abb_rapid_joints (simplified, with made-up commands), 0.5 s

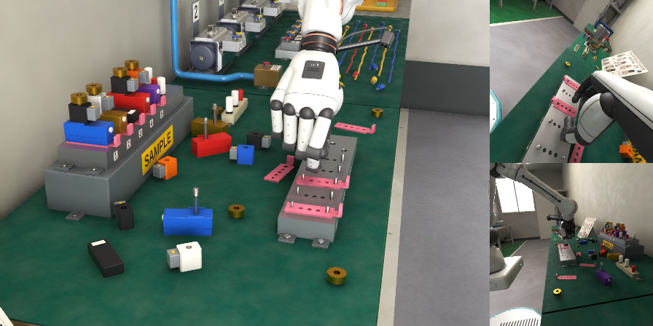R joints -2 11 115 25 73 -133, 497 158 56, -2 3 -100, 0 100 3, 23, tips 24 35 155, 24 97 156, 9 62 105, -14 55 91, -30 55 84. Torso joints 396. Base. Camera 350 1157 517, 24 -88 -41, -96 -27 2
MoveAbsJ [-1.9,11.5,114.9,25.0,73.2,-133.5], v10, fine, tool0;
g_MoveTo 23.3;
Set_thumb [23.6,35.1,154.9];
Set_index [23.7,97.4,156.5];
Set_middle [9.2,61.9,104.8];
Set_ring [-13.8,55.4,91.3];
Set_little [-30.3,55.1,83.5];
Set_torso [395.9];
Set_base [0.0,0.0,0.0];

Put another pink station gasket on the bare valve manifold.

MoveAbsJ [10.3,13.4,111.2,23.0,74.9,-132.7], v300, fine, tool0;
g_MoveTo 20.6;
Set_thumb [23.5,36.7,155.0];
Set_index [23.6,96.2,156.5];
Set_middle [9.2,62.0,105.1];
Set_ring [-13.7,57.0,94.3];
Set_little [-29.7,55.3,84.2];
Set_base [0.1,0.0,0.0];
